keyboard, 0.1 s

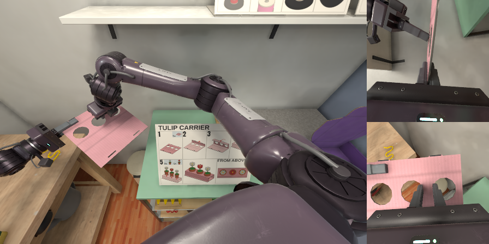R -330 406 416, -48 81 32, 56 1 83, 21. L -433 405 366, 56 1 83, -20 97 13, 2. Base. Head -32 47. Camera 1543, 0 74 67, 100 0 0

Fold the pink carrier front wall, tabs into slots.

R> z17 L> x2
